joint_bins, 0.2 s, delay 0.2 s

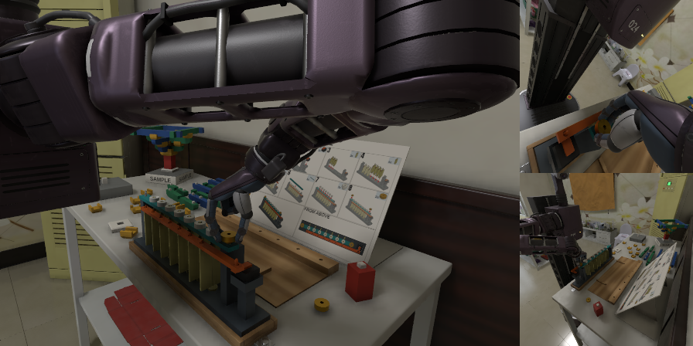R joints 110 67 -124 134 121 -56 -69, 279 -146 929, -1 0 -100, -48 88 0, 19, tips 12 23 104, 21 53 105, 5 55 105, -8 34 49, -17 33 44. Torso joints 639. Base. Camera -4 -522 1143, 66 71 -23, 74 -67 2

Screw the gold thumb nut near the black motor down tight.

127 127 129 126 129 126 124 16 126 116 131 129 133 130 128 135 131 129 128 129 128 127 129 128 128 128 128
